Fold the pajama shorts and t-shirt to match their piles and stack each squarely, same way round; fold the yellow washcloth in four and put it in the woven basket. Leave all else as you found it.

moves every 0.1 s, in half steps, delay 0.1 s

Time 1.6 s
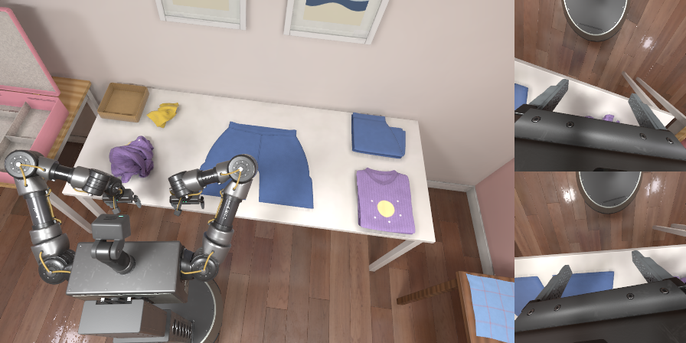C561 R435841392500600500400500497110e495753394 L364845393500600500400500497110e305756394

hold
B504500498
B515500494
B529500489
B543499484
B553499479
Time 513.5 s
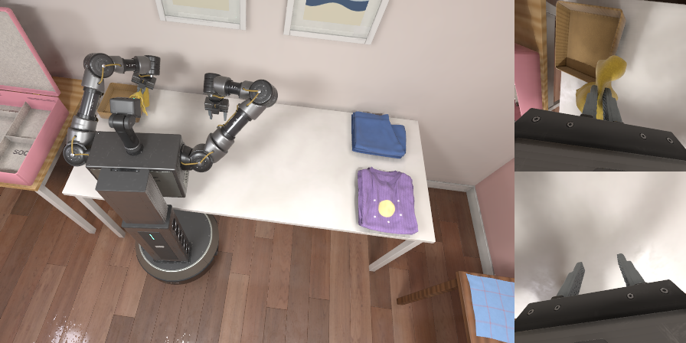C561 R461833510500600500599500489060e513751479 L352839556457590504590543491011e341752512

L446486522501500506500
L444492523501500506500
L444500521
L444506519500500504500
L444508521501500506500e476502505
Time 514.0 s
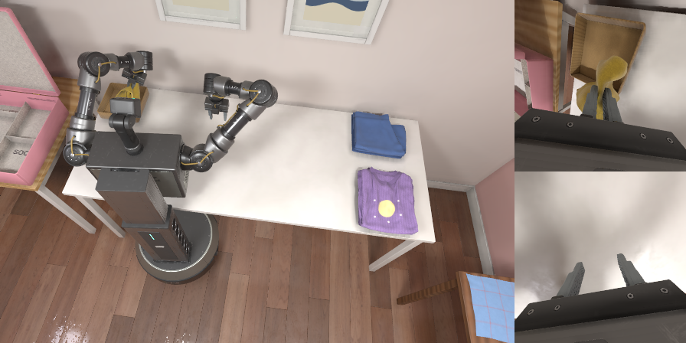C561 R461833510500600500599500489060e513751479 L338836562453588504588547491011e336751513

L444506521e480502504
L444506521501500506500
L444506519
L444506521500500504500
L444506521500500504500
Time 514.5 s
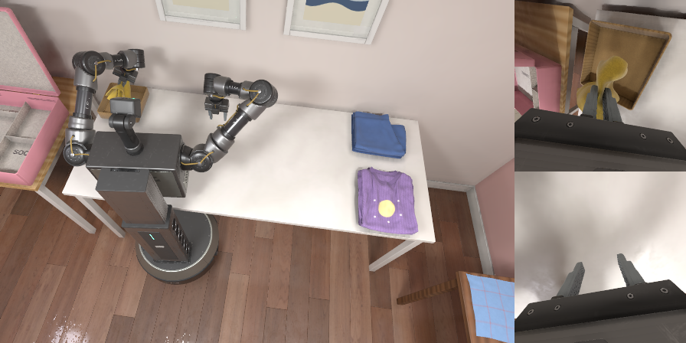C561 R461833510500600500599500489060e513751479 L323838568450586505586550491011e328753516

L446506519501500506500
L454504516
L465504512
L481502506
hold
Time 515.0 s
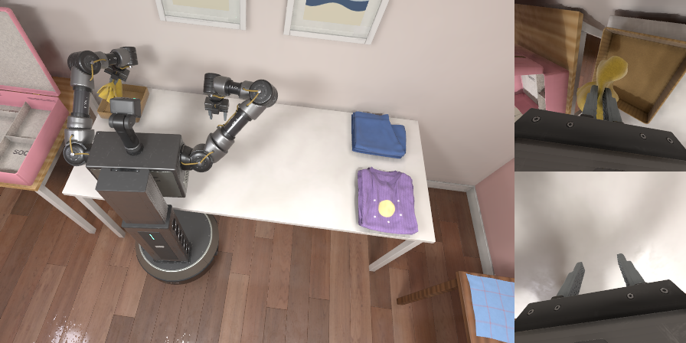C561 R461833510500600500599500489060e513751479 L312840572448585505585552491011e324755517

hold
hold
hold
hold
hold
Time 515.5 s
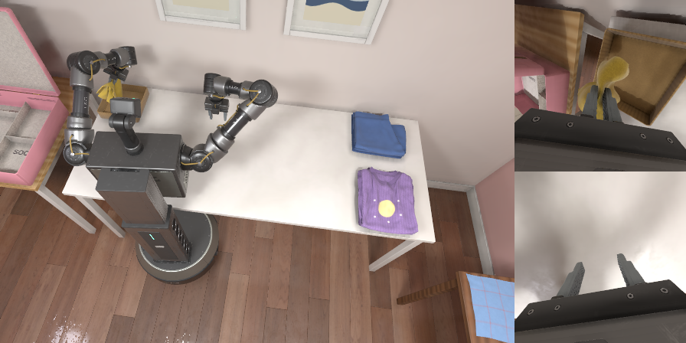C561 R461833510500600500599500489060e513751479 L311840572448585505585553491011e323756517

hold
hold
L494500501
L484502502
L472506503
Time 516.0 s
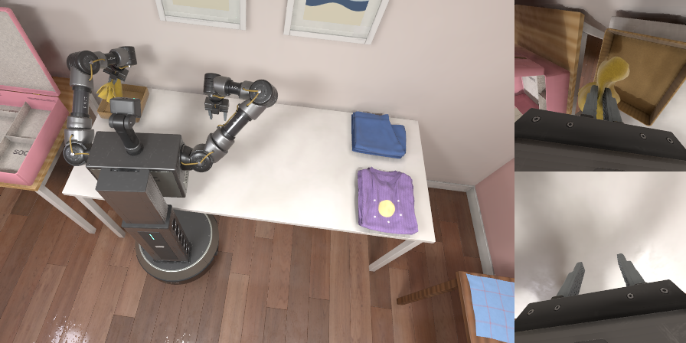C561 R461833510500600500599500489060e513751479 L311840572448585505585553491011e323756518

L464506504502502502500
L462506506
L462506506
L462506504
L462508504
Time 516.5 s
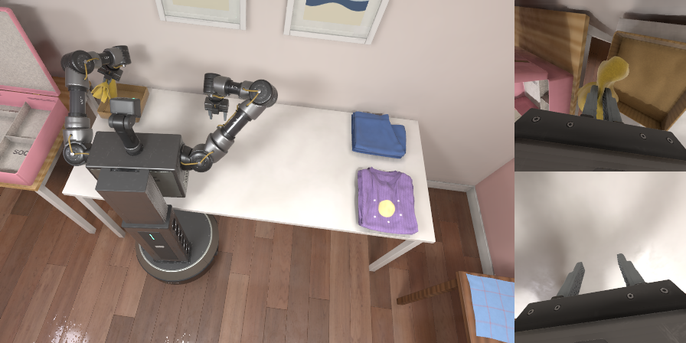C561 R461833510500600500599500489060e513751479 L302842573447585506584553491011e316757518

L464510504
L468514504
L476520503
L484530502
L490536501
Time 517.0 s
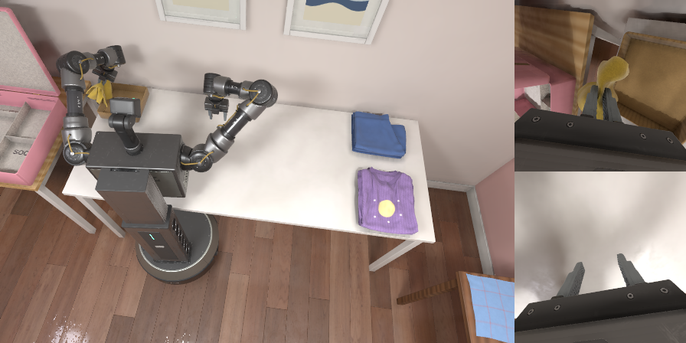C561 R461833510500600500599500489060e513751479 L294845574447585506584553491011e310759519

L492538501
L498536500
L504534500
L512534499
L518532498
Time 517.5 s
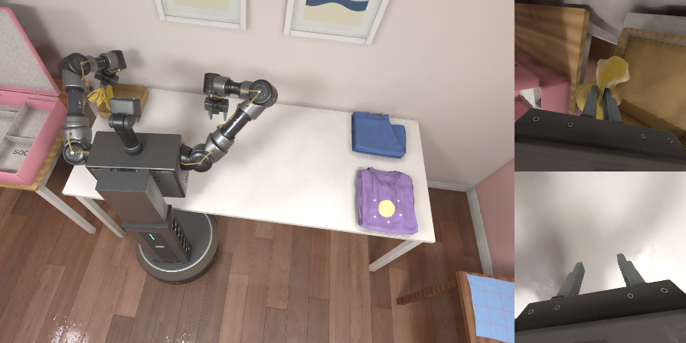C561 R461833510500600500599500489060e513751479 L294854575447585506584553491011e308765522

L522532497
L526526497
L530524496500500498500
L532520496
L534518496500500496500
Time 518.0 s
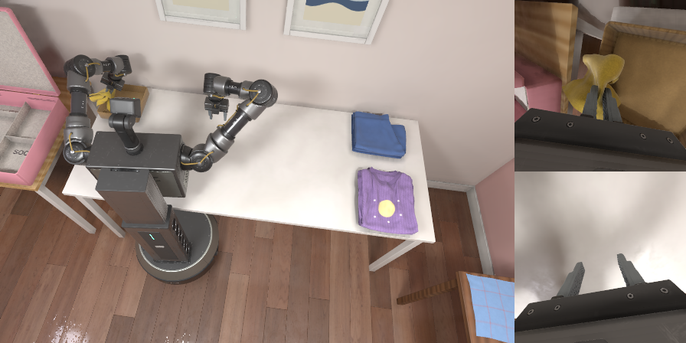C561 R461833510500600500599500489060e513751479 L301862574448585506585552491011e312770525

L534518496
L536520496500500496500
L536520496500500496500
L536518496499500494500
L534518496499500494500
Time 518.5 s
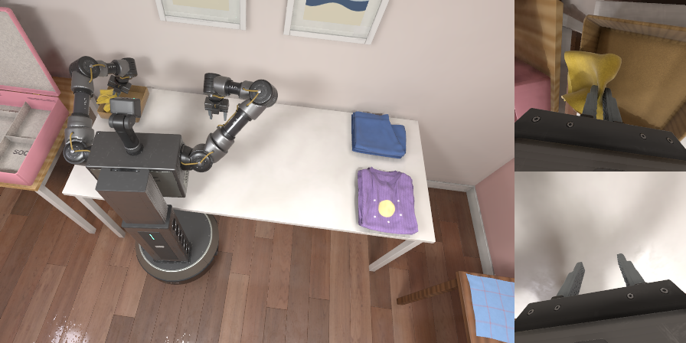C561 R461833510500600500599500489060e513751479 L309867573451587506587549491011e315773526

L536520496499500492500
L534520496499502492500
L528516497
L522510497500500496500
L512506499
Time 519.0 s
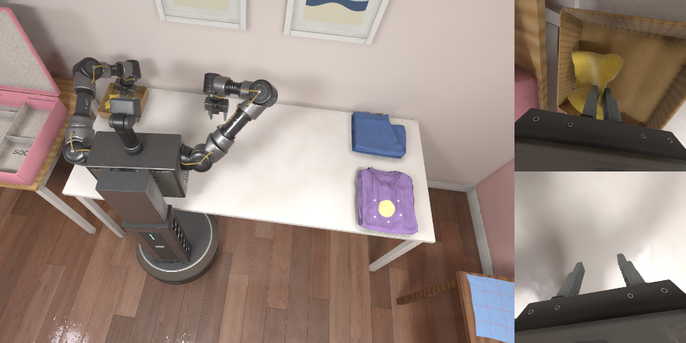C561 R461833510500600500599500489060e513751479 L317871572456589505589545490011e318775527

hold
L500500500500500498500
hold
hold
L502502500
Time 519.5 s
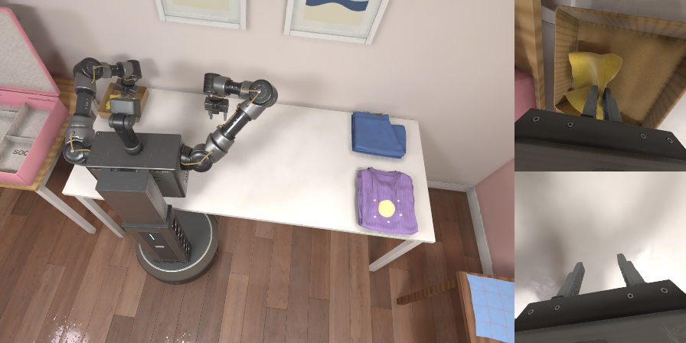C561 R461833510500600500599500489060e513751479 L317871572457590505589544490011e317776527

L506504499500500498500
L510508499500500496500
L512508499499500494500
L510508499499500494500
L510508499499500494500
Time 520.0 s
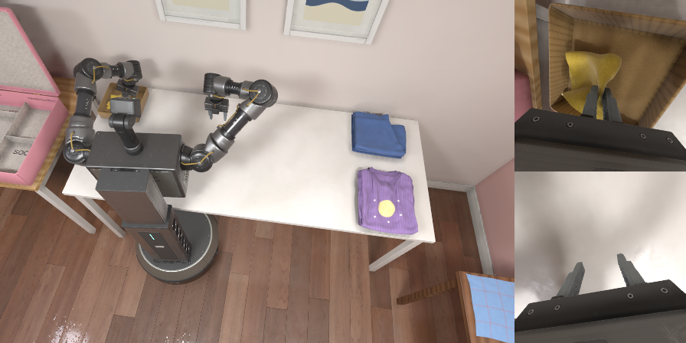C561 R461833510500600500599500489060e513751479 L320873572459591504591541490011e317777527

L512508499499500494500
L512508499501500494500
L512508499501500494500
L510508499499500494500
L510508499499500494500
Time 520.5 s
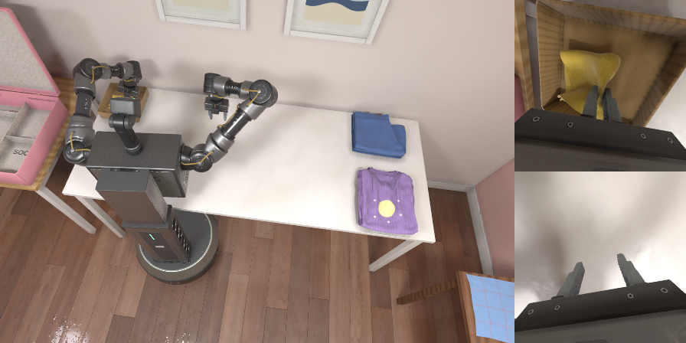C561 R461833510500600500599500489060e513751479 L322875572463593505592537490011e316777528

L510508501499500494500
L510510499499500494500
L510510499499500494500
L510510499499500494500
L508510499e490514503
